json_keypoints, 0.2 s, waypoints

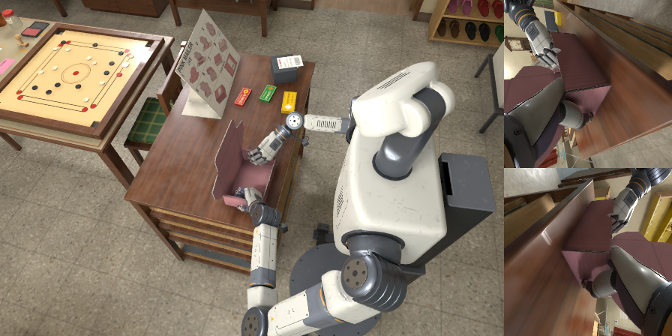R 422 -312 846, 71 -4 -70, 12 99 7, 4, tips 13 38 123, 21 56 123, 4 58 123, -13 59 121, -28 60 109. L 439 -99 841, 69 -1 -72, 9 99 7, 5, tips 9 -37 123, 21 -56 125, 4 -57 123, -12 -56 121, -27 -62 109. Base. Camera 229 424 1965, 15 -52 -84, -98 -18 -7
{"right": {"points": [336.2, -307.7, 930.0, 420.0, -324.5, 845.0, 423.1, -300.3, 846.7], "thumb": [12.9, 37.7, 122.7], "index": [20.5, 56.0, 123.4], "middle": [4.0, 58.1, 122.7], "ring": [-12.7, 58.6, 121.3], "little": [-28.4, 60.4, 109.1]}, "left": {"points": [356.1, -97.4, 927.7, 439.8, -86.4, 841.5, 437.7, -111.0, 839.8], "thumb": [9.4, -36.8, 123.5], "index": [21.3, -56.1, 124.8], "middle": [3.9, -56.9, 123.4], "ring": [-11.8, -56.4, 120.6], "little": [-27.2, -62.2, 108.8]}, "base": [0.0, 0.0, 0.000]}

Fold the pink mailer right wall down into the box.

{"right": {"points": [339.3, -308.2, 912.3, 423.2, -322.0, 827.1, 425.6, -302.2, 828.5], "thumb": [17.9, 60.5, 112.9], "index": [19.9, 48.0, 120.4], "middle": [4.0, 56.7, 123.0], "ring": [-11.6, 54.7, 120.5], "little": [-28.0, 60.0, 108.9]}, "left": {"points": [356.2, -99.0, 922.8, 439.1, -90.9, 835.8, 437.2, -110.8, 834.4], "thumb": [12.4, -58.7, 114.5], "index": [21.3, -50.8, 123.2], "middle": [4.1, -54.0, 121.9], "ring": [-11.5, -54.5, 119.3]}}
